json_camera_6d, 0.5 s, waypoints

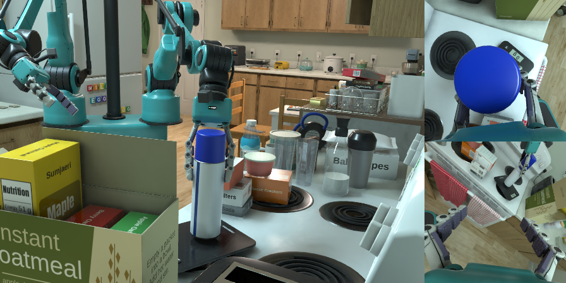R -387 -85 1097, 70 69 -17, -14 -9 -99, 116. L -7 67 890, -5 98 -21, -100 -6 -2, 65. Camera 464, 3 -97 -25
{"right": {"position": [-0.387, -0.085, 1.097], "rotation": [0.696, -0.718, -0.031, -0.140, -0.094, -0.986], "gripper": 0.116}, "left": {"position": [-0.007, 0.067, 0.890], "rotation": [0.027, -0.212, -0.977, -0.998, -0.056, -0.016], "gripper": 0.065}}

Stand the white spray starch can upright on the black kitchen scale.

{"right": {"position": [-0.386, -0.086, 1.098], "rotation": [0.696, -0.718, -0.030, -0.140, -0.095, -0.986], "gripper": 0.116}, "left": {"position": [-0.010, 0.079, 0.893], "rotation": [0.027, -0.212, -0.977, -0.998, -0.058, -0.015], "gripper": 0.055}}
